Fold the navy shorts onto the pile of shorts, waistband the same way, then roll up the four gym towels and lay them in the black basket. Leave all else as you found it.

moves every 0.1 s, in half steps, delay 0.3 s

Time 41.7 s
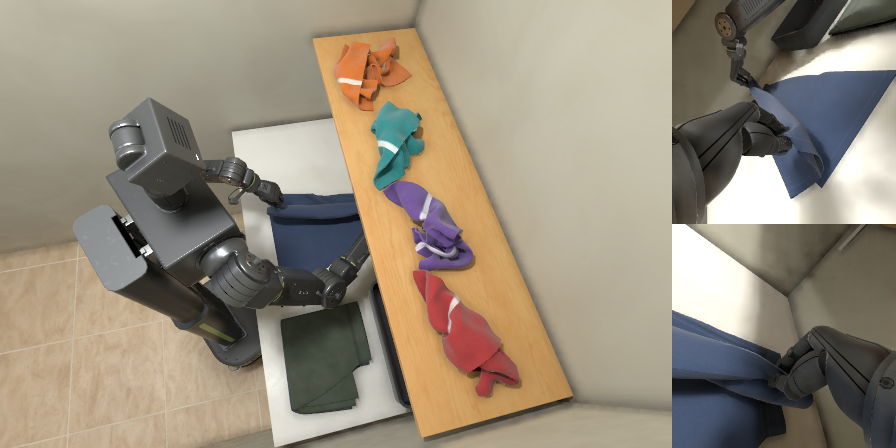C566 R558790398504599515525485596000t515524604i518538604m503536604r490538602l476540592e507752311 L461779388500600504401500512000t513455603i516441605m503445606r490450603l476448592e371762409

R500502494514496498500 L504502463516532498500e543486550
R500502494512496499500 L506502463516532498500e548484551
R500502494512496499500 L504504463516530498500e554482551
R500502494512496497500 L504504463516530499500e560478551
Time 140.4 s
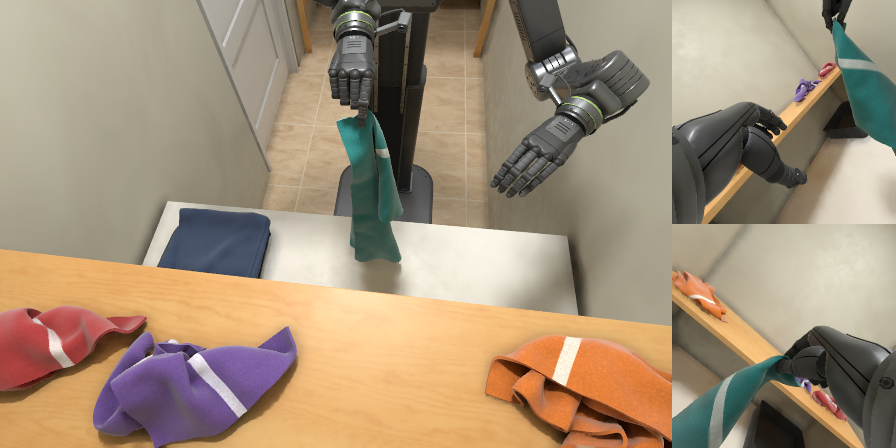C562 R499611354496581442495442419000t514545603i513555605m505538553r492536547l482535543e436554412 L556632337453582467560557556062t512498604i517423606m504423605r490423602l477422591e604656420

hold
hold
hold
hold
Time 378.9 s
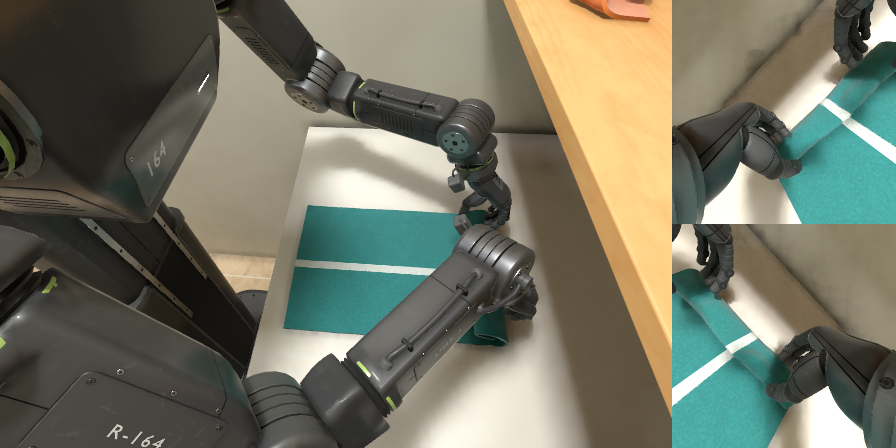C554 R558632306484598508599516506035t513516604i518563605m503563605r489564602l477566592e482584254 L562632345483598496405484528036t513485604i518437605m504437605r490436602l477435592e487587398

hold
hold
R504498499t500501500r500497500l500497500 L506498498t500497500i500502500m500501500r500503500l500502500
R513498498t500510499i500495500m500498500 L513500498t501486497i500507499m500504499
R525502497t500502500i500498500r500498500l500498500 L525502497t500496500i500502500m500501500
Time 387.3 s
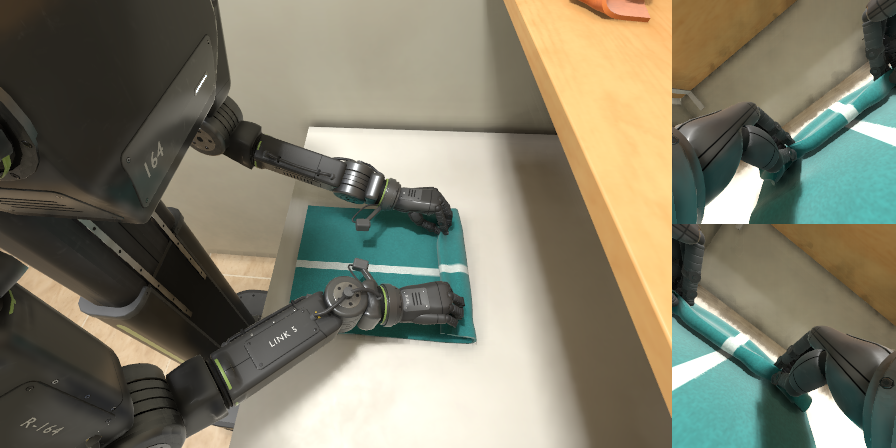C554 R543639307560579509580440498001t513530604i519543606m504544607r489543603l476542592e441597259 L548639346557579477422561516001t513471603i518456606m503457607r489457603l476458592e438596384

R492504503498494551500t500496500i499503499m500503500l501504499 L492504499514504549500t500504500i500496499m500497499l501497499e580486566
R492504503498494551500i500499500r500502500 L494504499512506548500
R495500504496494550500m500499500 L496502501512506548500i500502501m500501501
R496498501498494546500 L496498501512506543500m500501501
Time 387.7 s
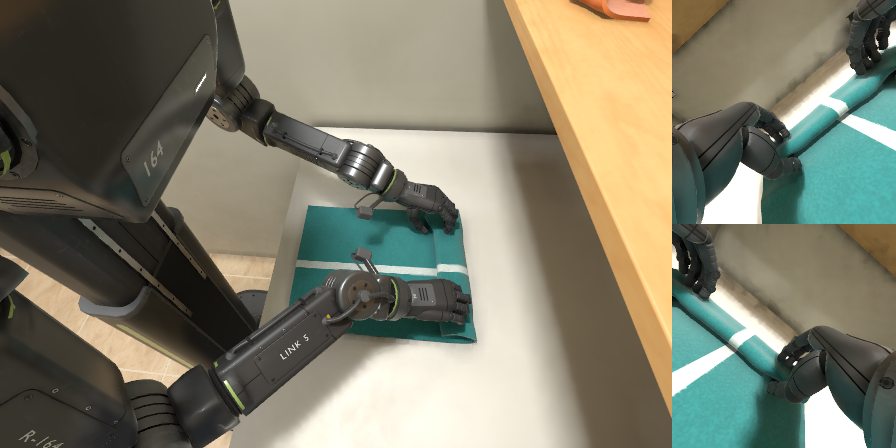C554 R540639307538592510593462500034t513516604i518563605m503563605r490561602l476562592e445596254 L544639347534592483410537521035t513484604i517437605m503437605r489439602l477437592e446594399

R497498502499496533500 L496498501508504531500
L497498500
Ri500499500m500498500 Li500502500m500502500
hold
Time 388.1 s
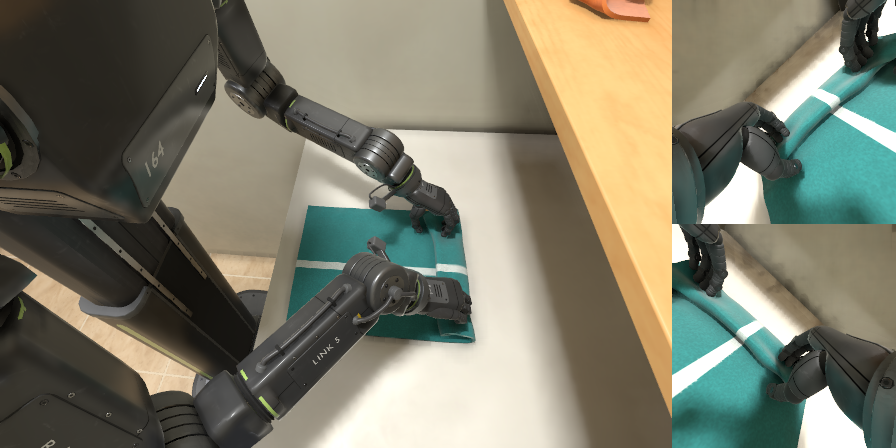C554 R539640308511599509599488503035t513516604i518563605m503563605r490563602l477564591e455594252 L543640347509599489404512525035t513484604i518436605m503437605r490437602l477435592e458592405

R497500500 Li500502499
Ri500499500 L500500500
hold
Ri500499500
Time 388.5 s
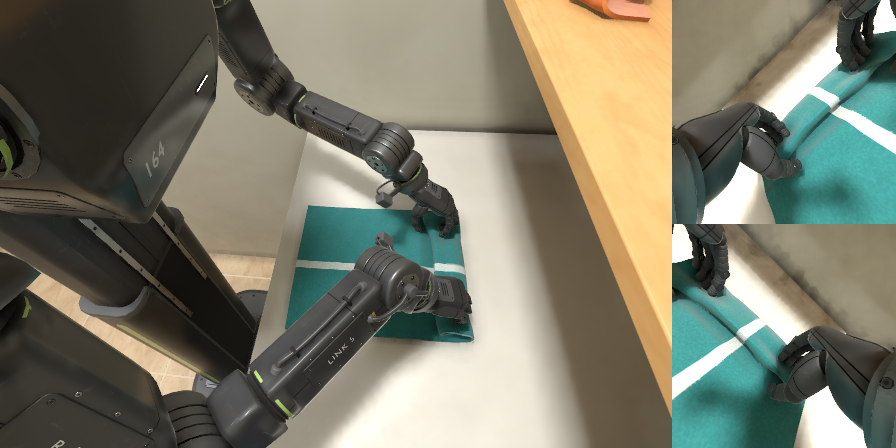C554 R538640308503600509600496504034t513516604i518563605m503563605r490563602l477564591e457594252 L542640347501600491404504526034t513484604i517437606m503437606r490437602l477435592e462592405

R502502499 L502500499
R504502499i500499500 L506500498m500502499
R509502499 L509500499
R510500497i500499500r500501500 L512500499i500500501
R510494497 L509494499500500503500
R506488498500500503500 L506488498501500504500i501499501m500499501r500499500
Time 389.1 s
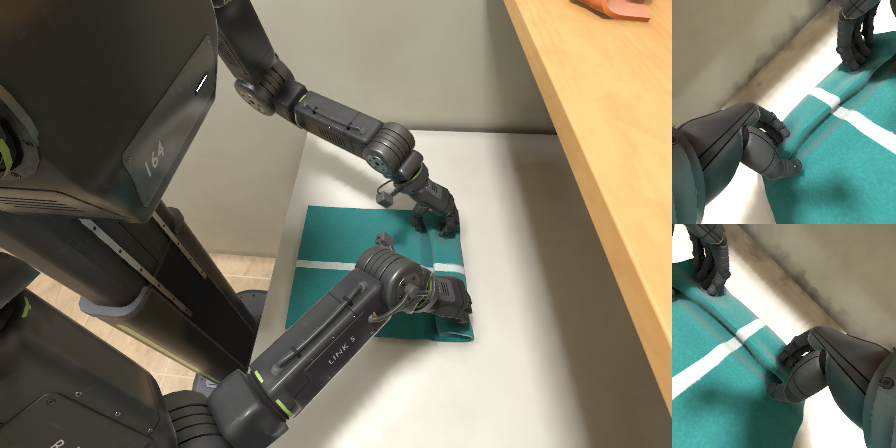C554 R539640308503600509600497505033t513516604i518562605m503562605r490562602l477564591e458594252 L543640347501600491404504526033t513484604i517438605m503438605r490438602l477435592e462592405

R504480499499500506500i500501500 L504478499502500506500i501498500
R506472498500500510500m500501501 L504470499503500508500m501498501
R516466498499500516500i500501500 L516466498504500512500i500499500m500499500
R530464498500498520500i500501500m500501500 L529466496504502519500
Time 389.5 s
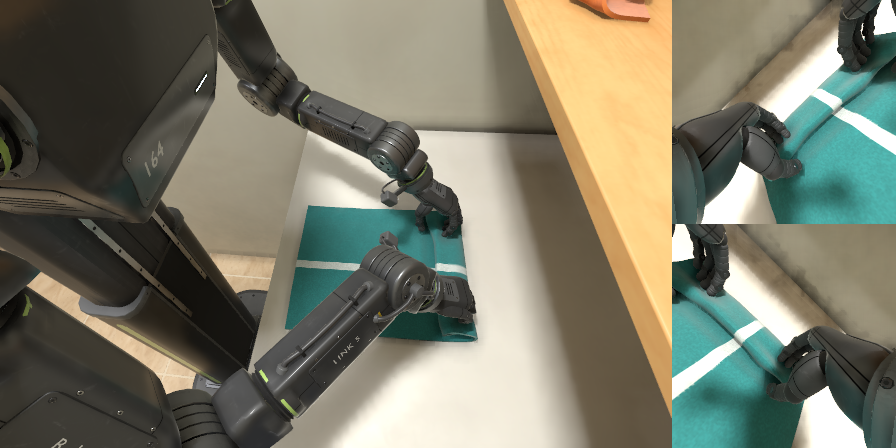C554 R540639308503600509600497504032t513516604i518561605m503561605r490563602l477564591e459594252 L544639346500600491404503526032t513484604i518439606m503439605r490438602l477435592e464592405

R545472497498498521500 L545472494505502521500i499500500
R555482495500498520500 L554482493505502521500
R553492494499498516500e565474512 L554490493505502516500
R545496494500498510500e558474505 L545496494504502512500
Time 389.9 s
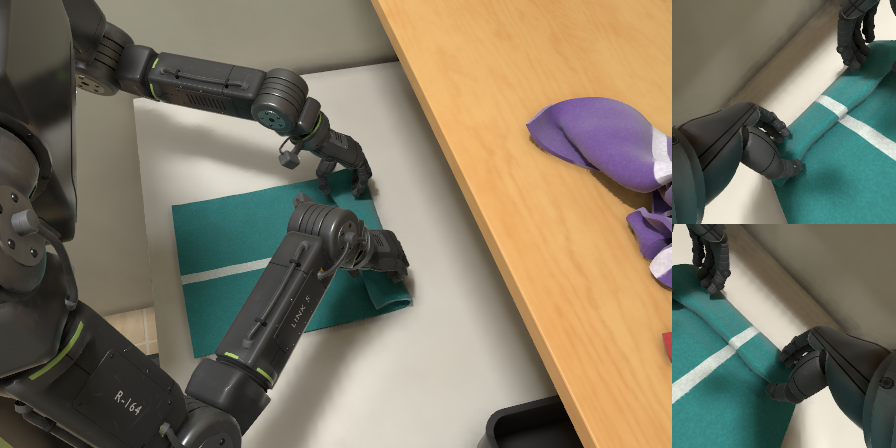C554 R522700377492600506591504541033t513516604i518562605m503562606r490563602l477564591e470658296 L512700414497600491401496489034t513484604i518437606m503438605r490437602l477435592e418657439

R529498507e537478515 L529498507
R515498502499500502500e521488509
hold
hold
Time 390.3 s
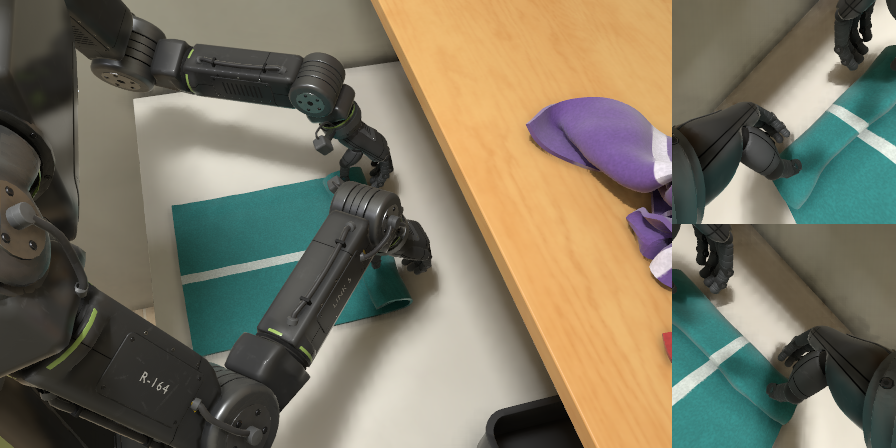C554 R530698379483599502590514542034t513516604i518562605m503562605r490563602l477564591e479654302 L520698416486599490402485490034t513484604i517437605m503438605r490437602l477435592e430655439

hold
R498512499500500502500 L500512500500500502500
R498524499499500502500 L498524500
R498534499 L498534499
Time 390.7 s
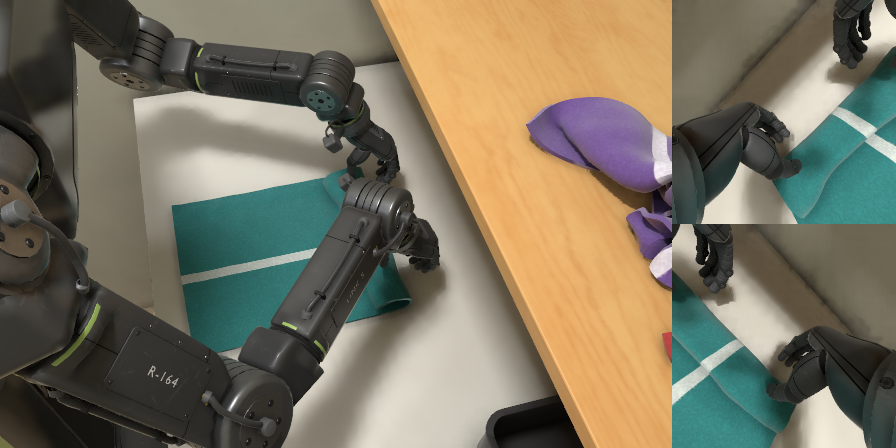C554 R532698379482598501589516542034t513516604i518562605m503562605r490563602l477564591e481653303 L522698417485598490402484491034t513484604i517437605m503438605r490437602l477435592e433655439

R498534499 L498536499500500502500
R498536499 L498536499
R498534499 L498534499
R498526499 L498524499
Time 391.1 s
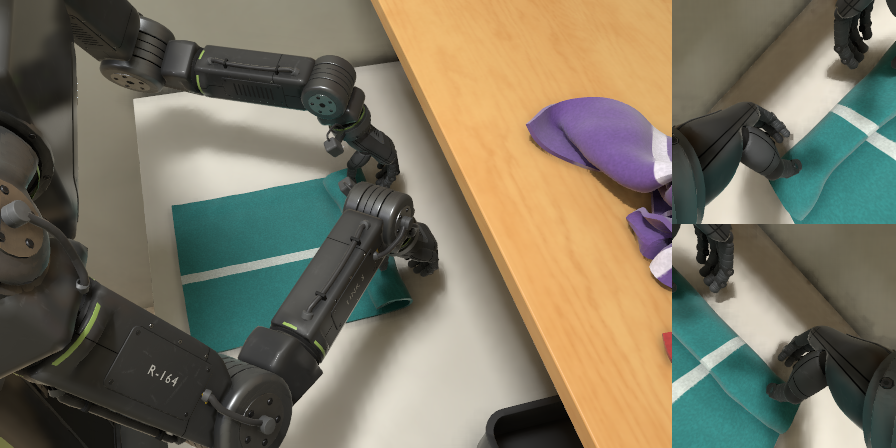C554 R532701379481598501589517542034t513516604i518562605m503562605r490563602l477564591e481653304 L522701417484598490402483491034t513484604i517437605m503438605r490437602l477435592e433655438

hold
hold
hold
Rt501502500i500497500m500497500r500498500l500496500 Lt500498501i500503500m500503500r500503500l500503500
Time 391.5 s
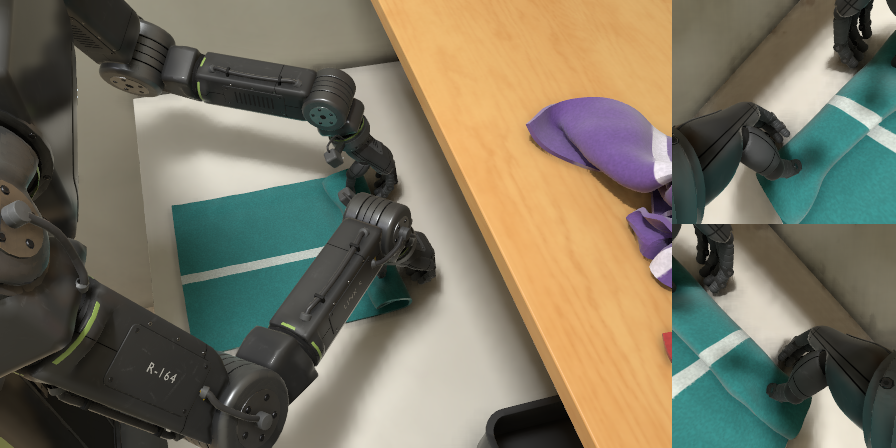C554 R532707379481598501589517542034t512516604i518562605m503562605r490563602l477564591e480653305 L522707417483598490402483491034t513484604i517437605m503438605r490437602l477435592e433655437

Rt501504500i500495500m500495500r500495500l500494500 Lt500496500i500506500m500505500r500505500l500506500
Ri500495500m500495500l500494500 Lt500495500m500505500
Ri500495500m500495500r500495500l500494500 Lt500495500i500506500m500505500r500505500l500505500
Rt500504500i500495500m500495500r500495500l500495500 Lt500495500i500506500m500505500r500505500l500505500
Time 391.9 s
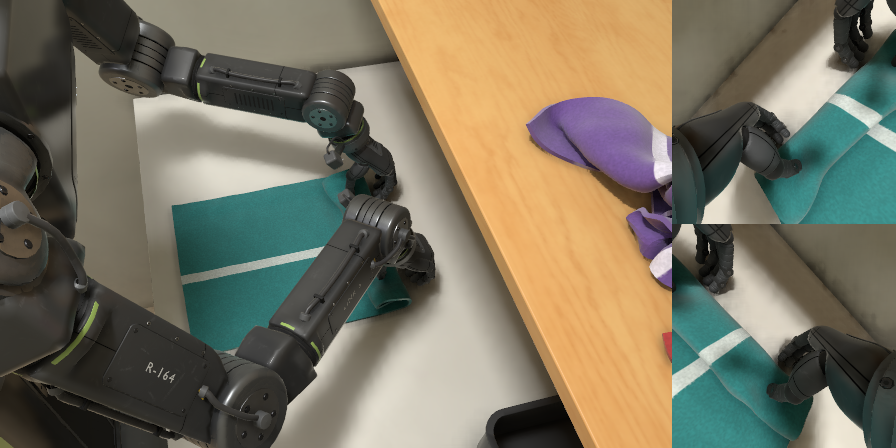C554 R532707379481598501589517542032t512516604i518561605m503561605r490562602l477562591e480653305 L522707417483598490402483491032t513484605i517439606m503439605r490438602l477437592e433655437

Rt500505500i500495500m500495500r500495500l500495500 Lt500494500i500506500m500505500r500505500l500505500
Ri500495500m500495500r500495500l501495500 Lt500493500i500506500m500505500r500505500l500505500
Rt501506500i500495500m500495500r500495500l501495500 Lt500497500i500507500m500505500r500505500l500505500
Rt501501500i500495500m500495500r500495500l500495500 Li500507499m500505500r500505500l500505500
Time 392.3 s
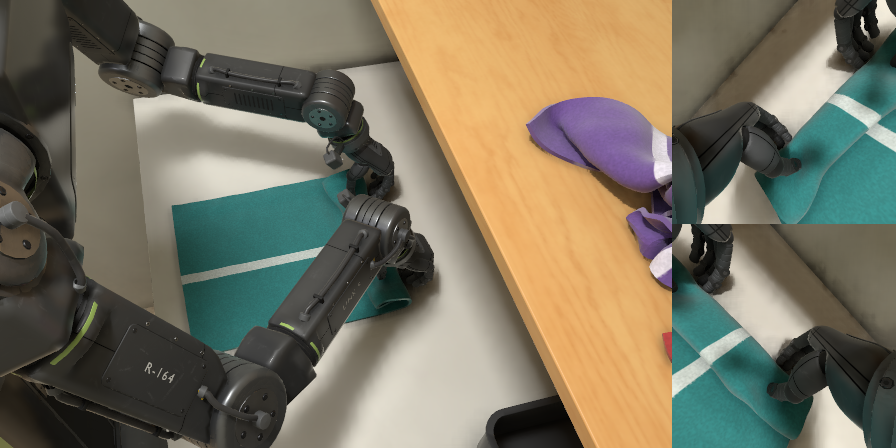C554 R532707379481598501589517542025t512517604i518554605m503554605r490556602l476555591e480653305 L522707417483598490402482491024t512483605i517446606m503446605r490445602l477444592e433655437

Ri500494500m500495500r500495500l500496500 Li500508499m500505500r500505500l500505500
Ri500494500m500494500r500495500l500496500 Lt500497499i500508499m500505500r500505500l500505500
Ri500494500m500494500r500495500l500495500 L498504499i500507499m500505500r500505500l500505500
Ri500494499m500494499r500495500 L498504499i500508498m500506500r500505500l500505500
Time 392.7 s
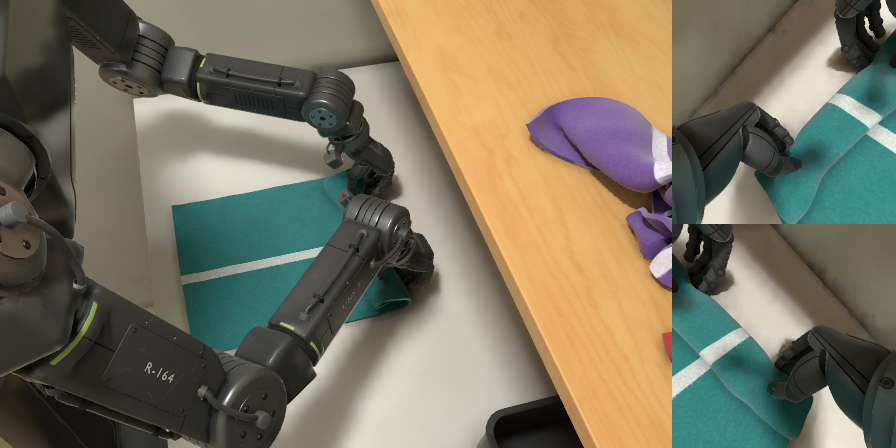C554 R532707379481598501589517542019t512517605i518549606m503549606r490549602l477549591e480653305 L522707417484598490402483491018t512483605i518452606m503452605r490451602l477450592e433655437

Ri500494498m500493499r500495500l500495500 Lm500506500r500505500l500505500
Rt501512498i499495498m500496498r500494500l500496500 Lt501493499i500503499m500501499r500506500l500505500
Rt503529491i498487494m501491495 Lt502476494i498510496m501504497
Rt505543481i497481489m502488492 Lt504461485i497517491m501508495
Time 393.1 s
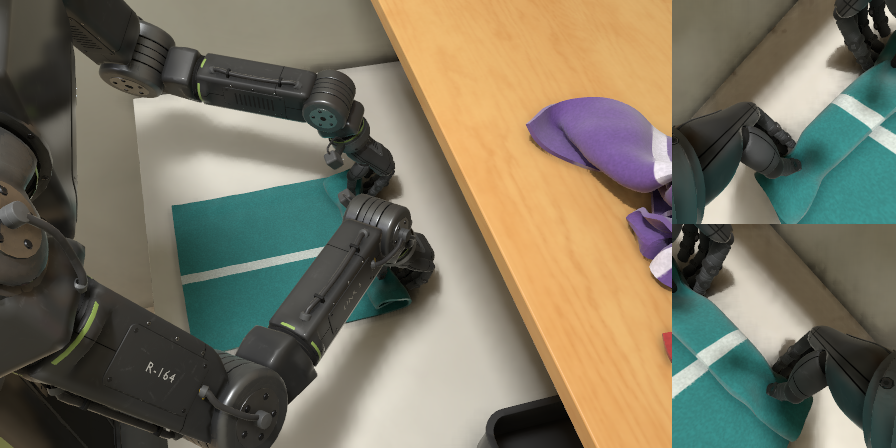C554 R532707379481598501589517542015t512516605i518542606m503544606r489544602l476543592e480653305 L522707417484598490402483491013t512484605i518458605m503458606r490457602l476456592e433656437

Rt506545478i497479488m502486492 Lt506455476i497521487m501511494
hold
R502504500t504538479i496477486m503485492 Lt506458477m501511494
R502504500500500500500t504538478i496474484m503484491 Lt507458476m501512493
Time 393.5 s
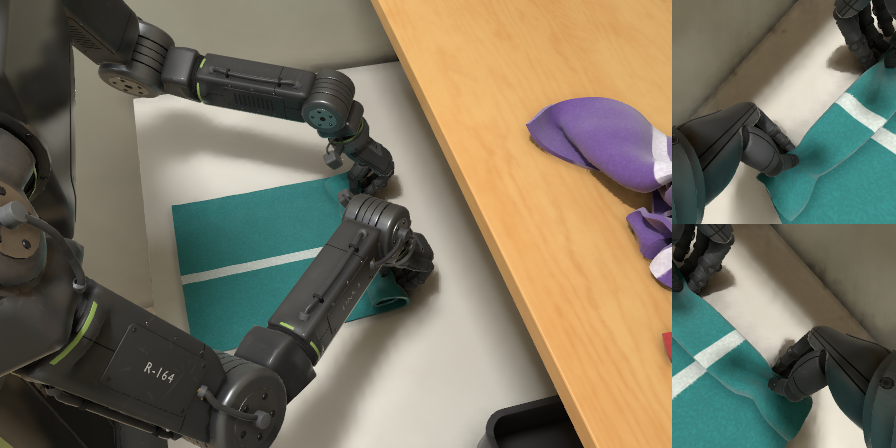C554 R532707379481598501589517542004t514525603i518540605m502543606r489539602l476540592e480653305 L522707417484598490402483491002t512477604i516463604m504461604r489461603l476460592e433656437

Ri496474485m503483491 Lt507457476m502513493
R500500498503500495500t504539478 L498500500500500494500t507457475
R498496499505502488500 L496496499500498485500
R495490495511502477500t504540477 L494490500502498475500
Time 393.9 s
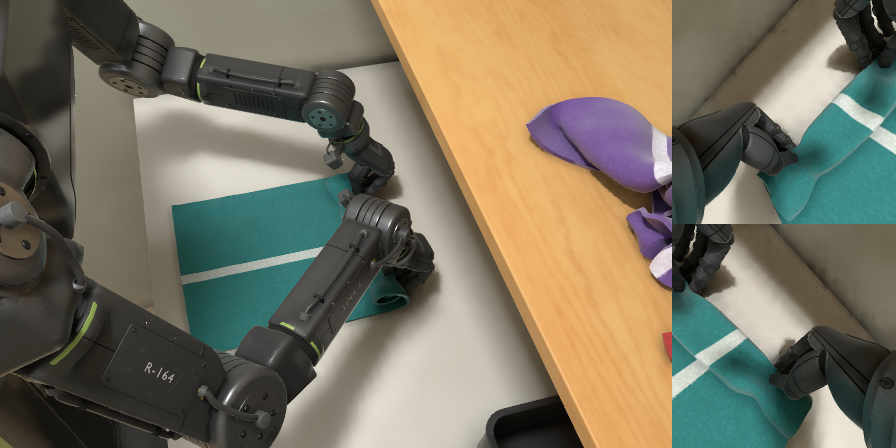C554 R532707379481598501589517542002t515527603i518541605m503542607r489539602l476540592e480653305 L522707417484598490402483491001t512475604i518463604m503461605r489462602l476460592e433656437

R491484496514504467500 L491484498504496466500
R488480495517504463500 L489478497504496460500t507457475
R486476495519504460500 L487476497505496455500
R486476493520504458500 L484474496507496453500
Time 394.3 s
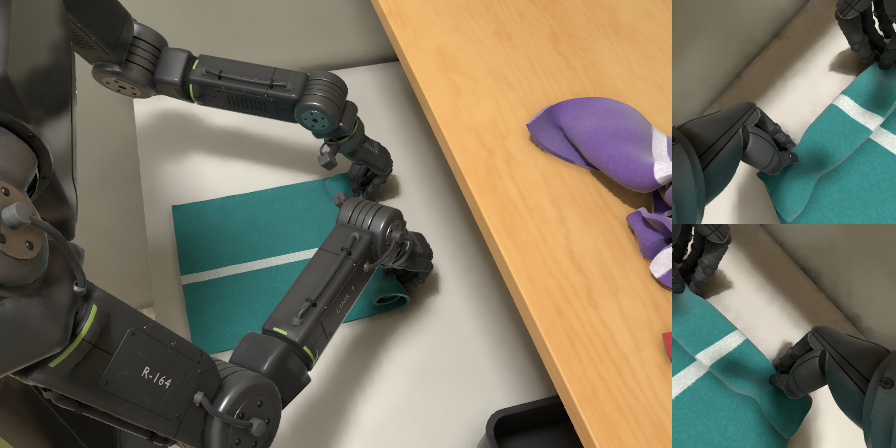C554 R532706379488599504590510542002t515527603i518541605m502542607r489539602l476540592e479654303 L522706417492599490401491490000t512475604i518462604m503461605r489462602l476460592e430656437

R484476494520504458500 L484474496507496453500i496522486
R484476494520504458500 L482476494505496453500
R482478492520504458500e436516477 L480478495505496453500
R480478493520504456500e432516482 L480480495507496453500
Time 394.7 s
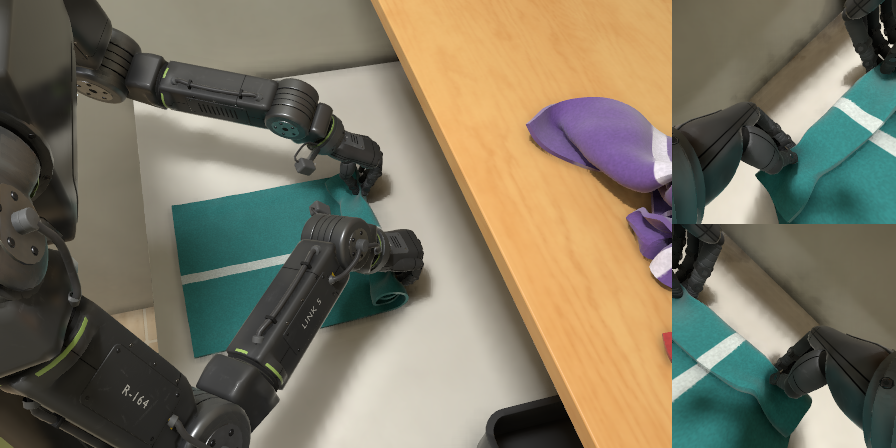C554 R531703379509599514591486540001t515528603i518542605m502542608r489539602l476540592e471658298 L521703417515599493402514488000t512474604i518462604m503461606r489462602l476460592e420658436

R478480493520504456500 L478480493507496453500
R475482492520504456500 L476482494507496453500
R473484490520504458500 L473484492507496453500
R468492489520504458500e419510506 L467490492505496455500
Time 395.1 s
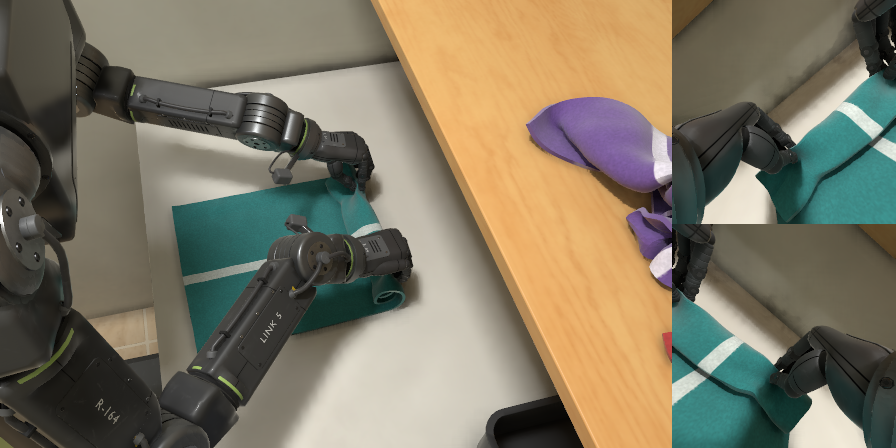C554 R529699378532592523586462535001t515529603i518542605m502542608r489539602l476540592e461660294 L519699416540592496409539486000t512474604i518461604m503460606r489462602l476460592e409660430

R462498489519504460500e431506503 L462498489506496457500
R458504488516502465500 L458504488505496462500
R456508488513502470500 L455510487504496468500
R456508488511502479500 L455512487504498476500
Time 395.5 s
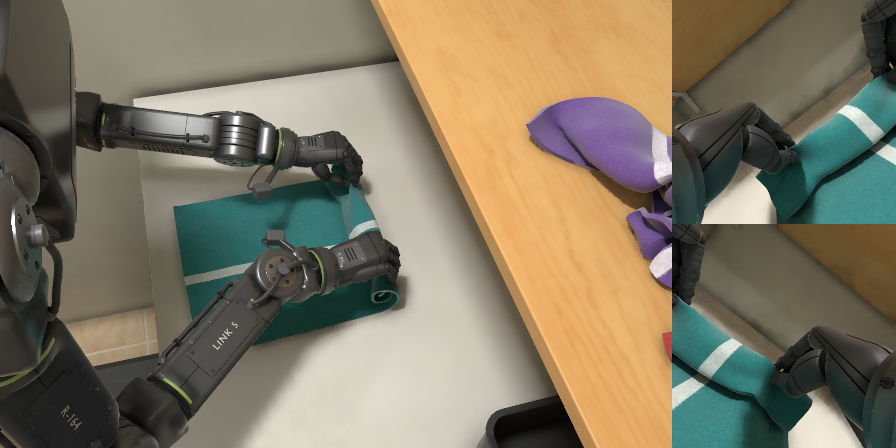C554 R526697377552579531575440528001t515529603i518542606m502543608r489539602l476540592e448663294 L516696415561579499421560486000t512473604i518461605m503460606r489462602l476460592e399661417

R456512490 L458514488503498487500
R460512489503500495500 L460512489
R460514489 L460512489500500500500
R462514489499498504500 L460514489499500504500
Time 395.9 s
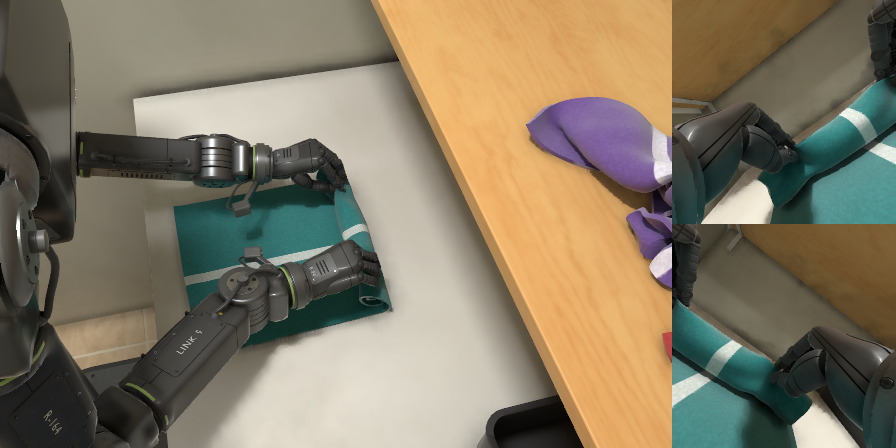C554 R520697375564568535565427522001t515529603i518543606m502543608r489539602l476540592e442663292 L509697413574568502433573486000t512472604i518460605m503460607r489462602l476460592e393660401

R462514489498498507500 L462514489498500509500
R465514490495498512500 L467516490499500511500
R469516493493498512500 L471516491497500513500
R478514493493500512500 L478516493498502515500
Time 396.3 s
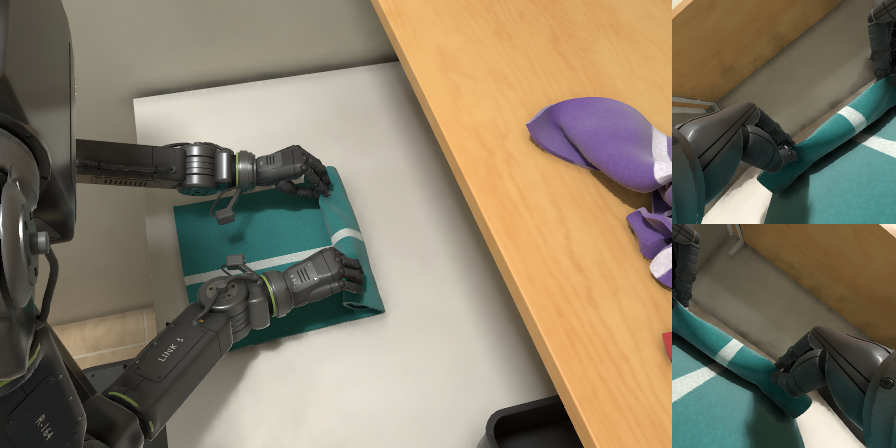C554 R514700374564568536565427522001t515529603i518543606m502543608r489539602l476540592e439662290 L503699412573568502433573486000t512472604i518460605m503460607r489462602l476460592e389658397

R484514496495500512500 L484514496499502513500
L491510498501502510500
R496506499
hold
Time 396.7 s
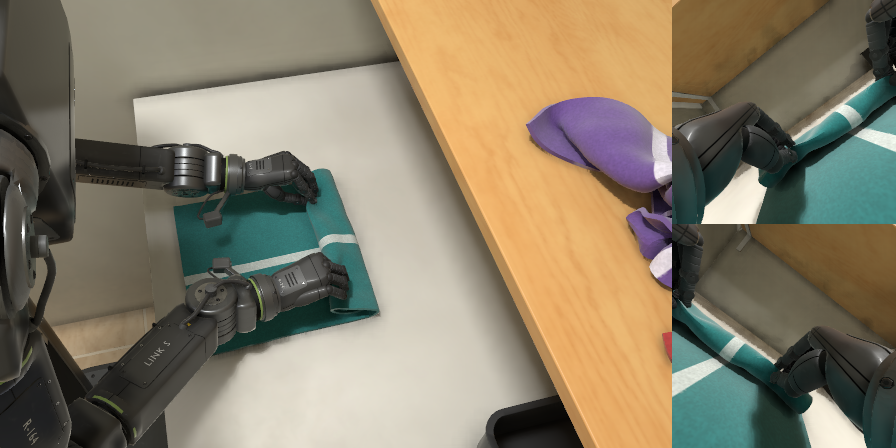C554 R509702373559573534569432525001t515529603i518543606m502543608r489538602l476540592e435662288 L499702410568573501428568486000t512473604i518460605m503460607r489462602l476460592e385657398

hold
hold
hold
hold
hold
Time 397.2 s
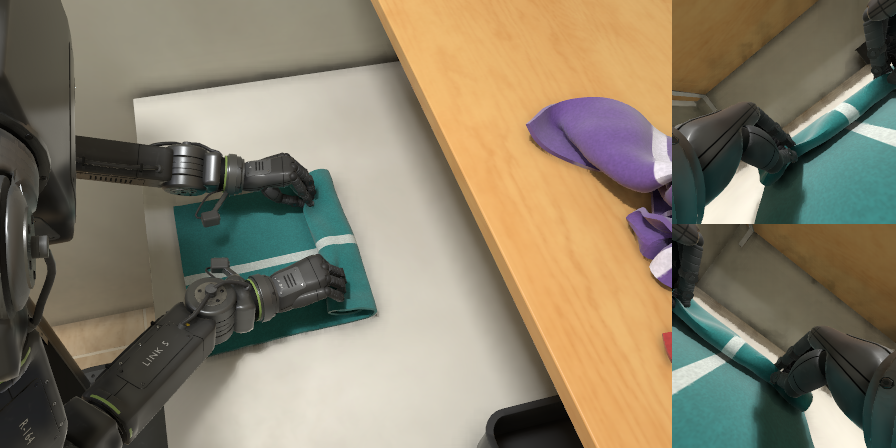C554 R508703372557575533571434526001t515529603i518543606m502543608r489538602l476540592e434662289 L498703410566575501426565486000t512473604i518460605m503460607r489462602l476460592e384657400

hold
R502498501 L500496500500500498500
R505494503 L504492501
R509492504501500498500 L509490502499500496500
R516492504 L516492504
R520494505501500496500 L520496505501500496500
R522498507 L522498507
R520502507 L520502507
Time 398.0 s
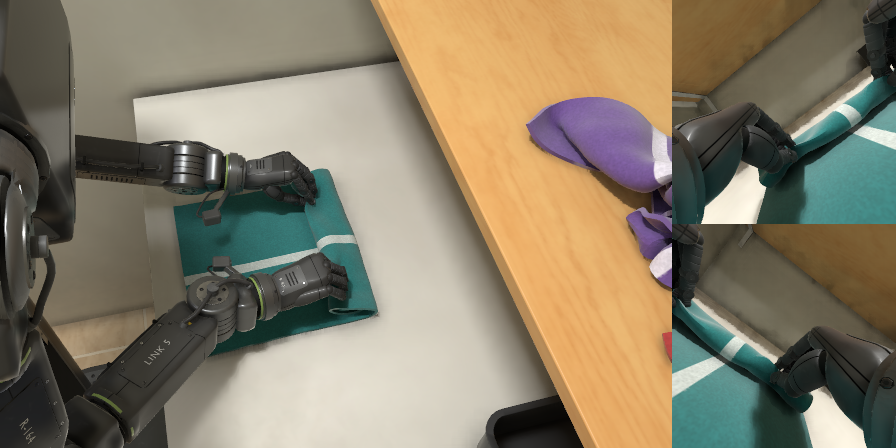C554 R509703373558574534571434525001t515529603i518543606m502543608r489538602l476540592e434662289 L499702410567574501426566486000t512473604i518460605m503460607r489462602l476460592e384657400

R518504506500500502500 L518504506499500502500
R511506503499500504500 L511506503499500504500
R508506500 L507506502499500504500
R504504499499500502500
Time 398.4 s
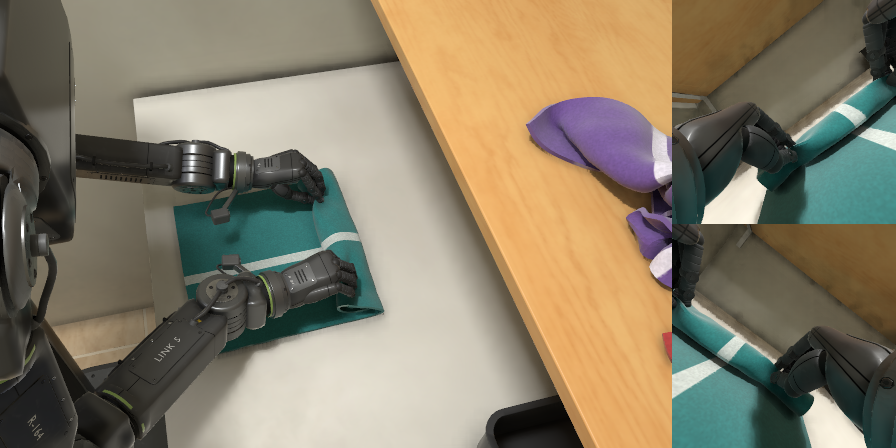C554 R512702374559574534570433525001t515529603i518543606m502543608r489538602l476540592e436662290 L502702411568573501427567487000t512472604i518460605m503460607r489462602l476460592e387658400

R502502500 L502502500
hold
hold
hold
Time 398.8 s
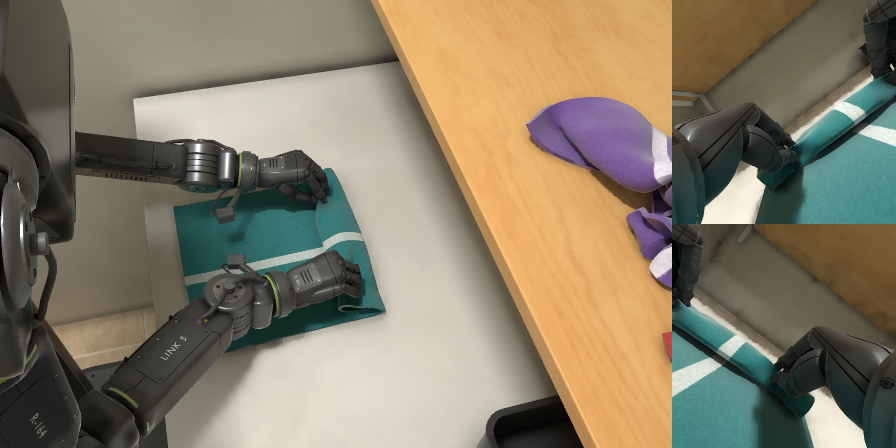C554 R514703374557575533571434526001t515529603i518543606m502543608r489538602l476540592e437662291 L503703412566575501426566486000t512473604i518460605m503460606r490462602l476460592e389659402

hold
hold
L500500500
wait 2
R493500498 L495500497
R487500497 L489498497
R482500494 L482498494
R480500495 L480500493
R480502493 L478502493
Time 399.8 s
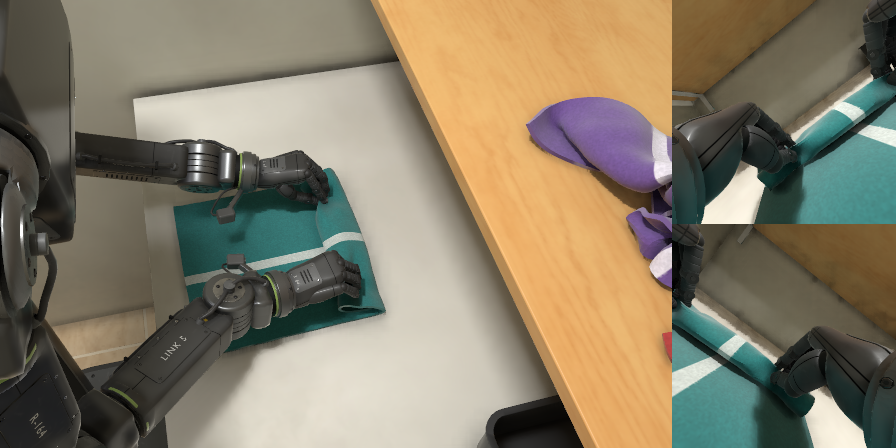C554 R513703374557575533571434526001t515529603i518543606m502543608r489538602l476540592e437662291 L503703412566575501426566486000t512472604i518460605m503460606r490462602l476460592e389659402

R480502495 L480504495
R486502495
L491502498
hold
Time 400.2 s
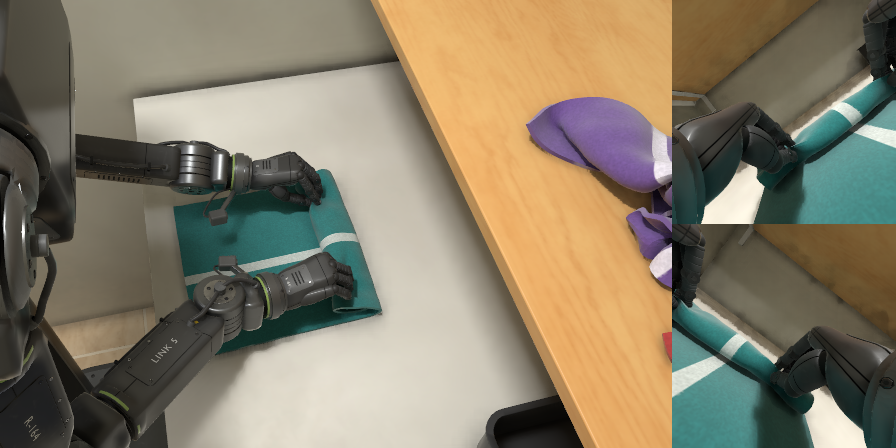C554 R510703373557575533571434526001t515529603i518543606m502543608r489538602l476540592e435662290 L500703411566575501426566486000t512472604i518460605m503460607r490462602l476460592e386658401

hold
hold
R493502498493500514500t504537479i496474485 L495500497498500517500t506460476i496523486
R489502497486498528500t502528487i498484492m502492494r499506501l499506501 L491500496496502532500t504469485i498513493m501506495r499494501l499494501
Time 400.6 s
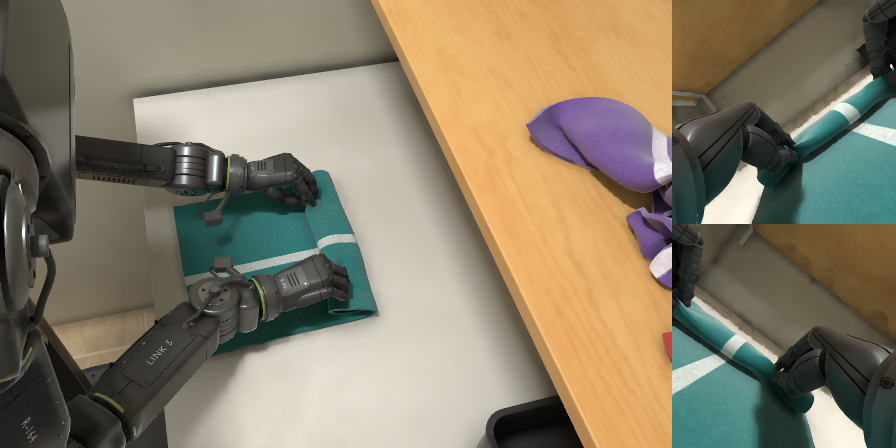C554 R509704373557575533571434526001t515529603i518543606m502543608r489538602l476540592e434662289 L499704410566575501426566486000t512472604i518460605m503460607r490462602l476460592e385657400

R484498496481496540500t499505498i499503499m501508497r499515501l498515502 L484498496494504543500t501492497i500493500m500487501r499486501l498486502
R483494496480496544500t498487501i500518499m501516498r499520500l500523500 L482496494493504547500t500510501i500480501m500480499r498477500l500477500
R485496498481494546500t498483501i500519499m500517498r500521500 L484496496494504549500t500515501i500480501m500480499r500482500e512494604
R490498501479494547500t498482501i500518498m500515498r501511499 L491498496494504551500t500517501i499481499m502483498r502491499l502490499
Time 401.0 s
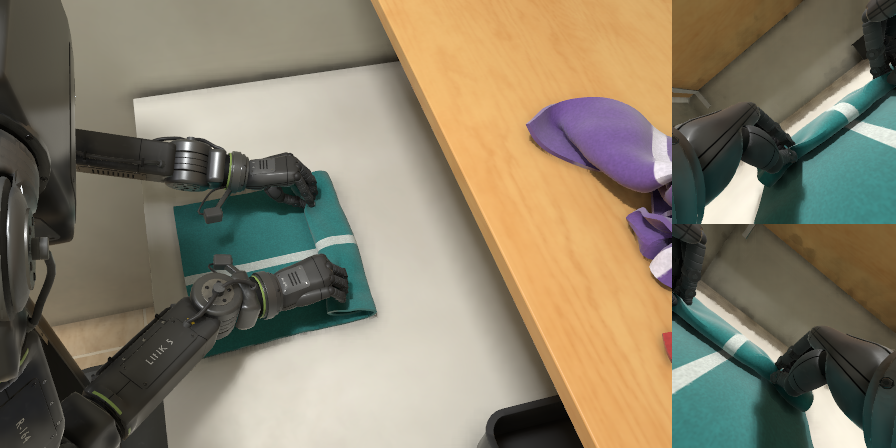C554 R508704372550581530576442528002t515530603i518544606m503545608r489541603l476543592e432662290 L498704410559581500420558486001t512472604i518459605m502458606r489459603l476457592e384657403

R496498501479494547500t499492500i500507499m500507499r501506499l501505499 L497498497494506551500t500507500i500492499m502494499r502495499l501495499
R496498501479494547500t500499500i500501500m500502500 L500498498494506551500m501499500
R499498502480494544500i500498501 L500498500494506549500i500501500r500497500
R499496502482494542500 L500496500495504545500
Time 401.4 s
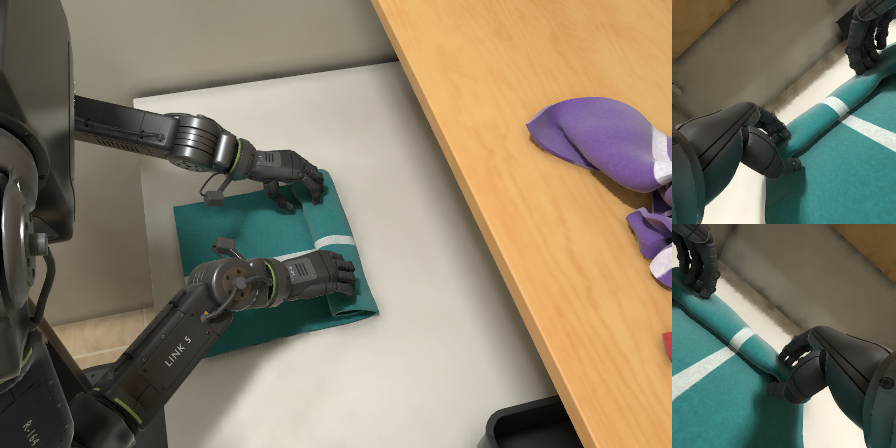C554 R505704372528593522587466535037t513515604i518565605m503563605r489562602l476564592e436662288 L495704409535593496407534486036t513485604i517437605m503436605r489440602l476437592e385656420

R500490502486496533500m500499500 L502490500495504536500
R502484501489496523500 L504484499496502526500i500500501
R504476501492498517500 L506476500498502517500
R509470504495498512500m500499500 L511470501499502513500
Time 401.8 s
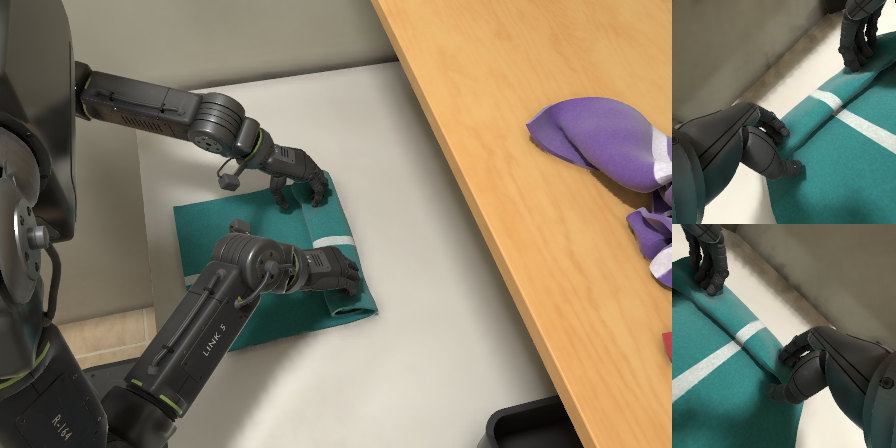C554 R505704372504599512591491540036t513515604i518564605m503564605r489564602l476565591e446662289 L494704409510599493401509488036t513485604i517437605m503436605r490437602l476435592e394657430

R520466505496500509500 L520466505
R533468508 L531468509
R544474512500500500500 L542474512500500500500
R547482513 L544484512500500498500
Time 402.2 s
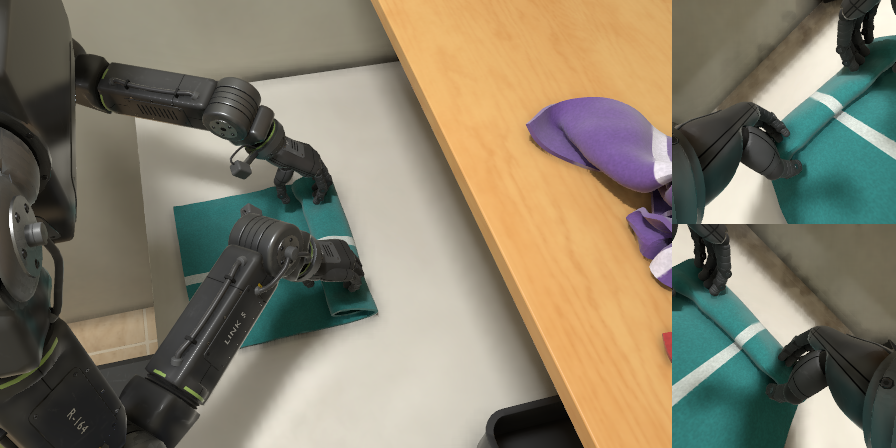C554 R505700372495600507591502541035t513515604i518563605m503563605r489564602l476565591e451662292 L495700409499600491401498489036t513485604i517437606m503436605r490436602l476435592e400657433

R533490508501500496500 L533490508
L517494504
hold
hold
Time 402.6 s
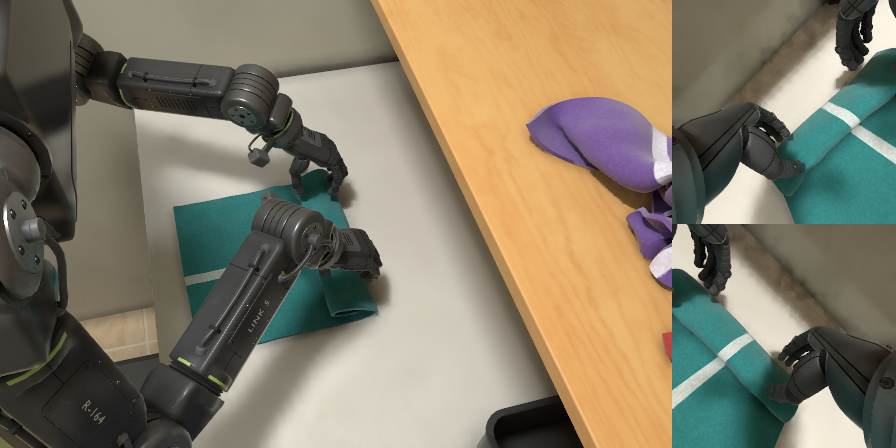C554 R512697374494600507591503541035t513515604i518563605m503563605r489564602l476565591e456662295 L502697411498600491401497489036t513485604i517437606m503436605r490436602l476435592e407658434

hold
R500500500
L502500500
R502500501 L502500501 B499500500
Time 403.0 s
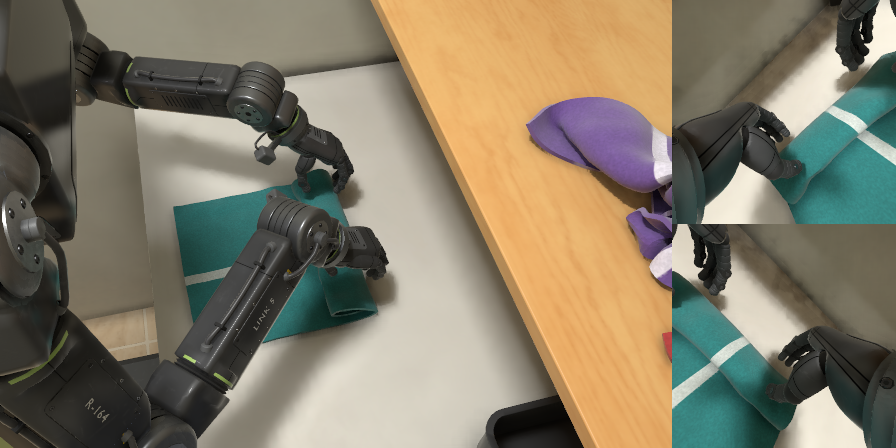C554 R514696374495600507591502541035t513515604i518563605m503563605r489564602l476565591e458661296 L503696412499600491401498489036t513485604i517437606m503436605r490436602l476435592e409658435

R506498500 L506498500 B497500500
R509498502 L509498502 B495500500
R513498503 L513498501 B493500500
R517498504 L516498504 B491500500
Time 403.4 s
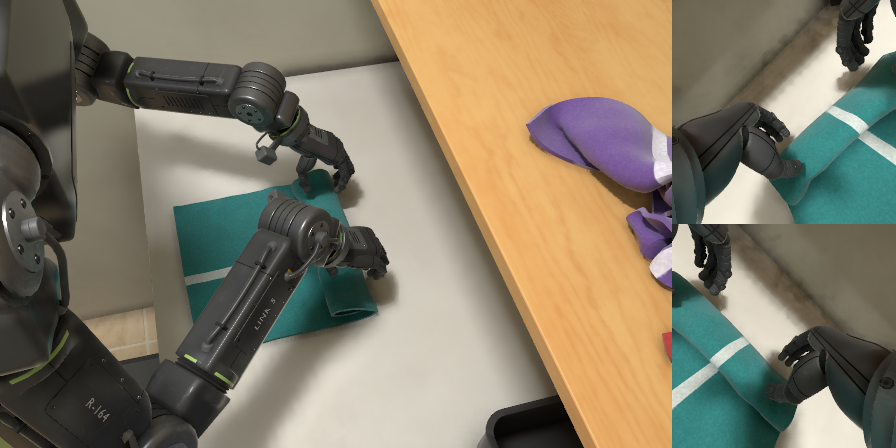C554 R514697374495600507591502541035t513515604i518563605m503563605r489564602l476565591e458661296 L504696412499600491401498489036t513485604i517437606m503436605r490436602l476435592e409658435

R522498505 L522498505 B490500500
R524498506 L524498506 B488500500
R529500507 L529500507 B487500500
R531498507 L531500509 B486500500
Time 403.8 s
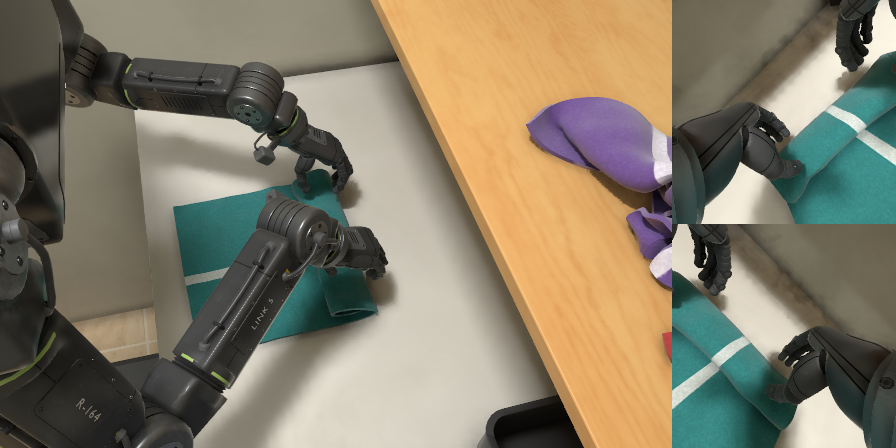C554 R513696374495600507591502541035t513515604i518563605m503563605r489564602l476565591e456661296 L503696412499600491401498489036t513485604i517437606m503436605r490436602l476435592e408658434

R533498506 L533498508 B485500500
R537498507 L537498509 B484500499
R537498509 L537498509 B484500499
R538498511 L539498509 B483500500
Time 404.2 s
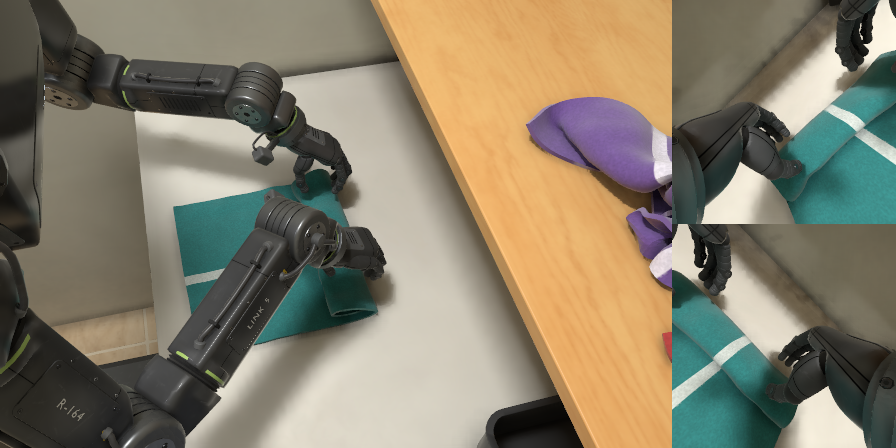C554 R513697374495600507591502541035t513515604i518563605m503563605r489564602l476565591e454661297 L503697412499600491401498489036t513485604i517437606m503436605r490436602l476435592e407659433

R540498511e535490516 L539498509 B483500500
R540498511 L539498509 B483500500
R539498509 L540496511 B483500500
R539498509 L540498511 B483500500
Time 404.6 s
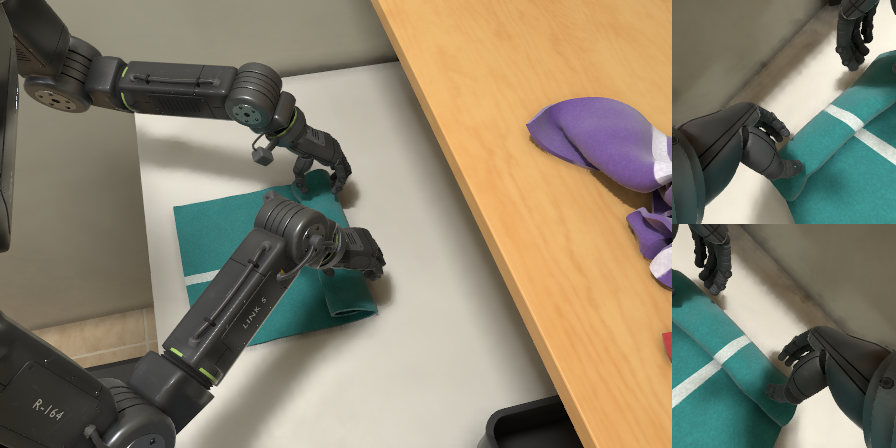C554 R512697374495600507591502541035t513515604i518563605m503563605r489564602l476565591e452659298 L502697411499600491401498489036t513485604i517437606m503436605r490436602l476435592e407658431

R539498509 L537498509 B484500500
R537498509 L535498510 B484500500
R535498508 L535498508 B485500500
R531498507 L531498509 B486500500
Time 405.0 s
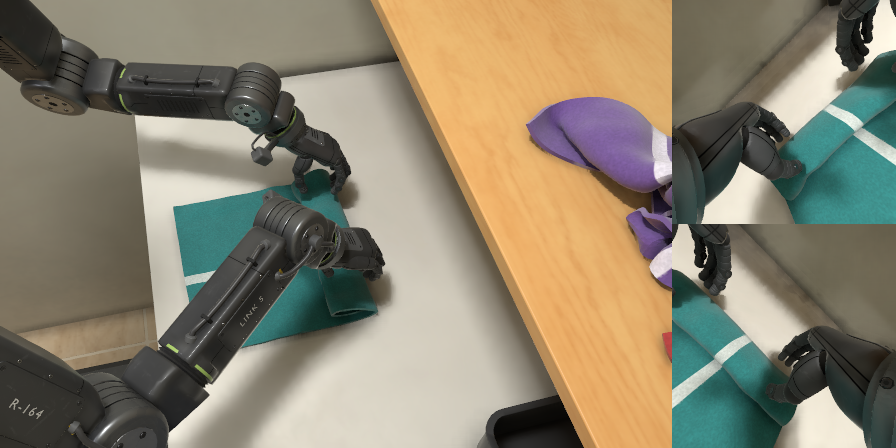C554 R512696374495600507591502541035t513515604i518563605m503563605r489564602l476565591e450658299 L502696411499600491401498489036t513485604i517437606m503436605r490436602l476435592e406658429

R529498507 L529498507 B488500500
R526500506 L526500506 B489500499
R524500504 L524498504 B491500499
R519498503 L519498503 B492500500
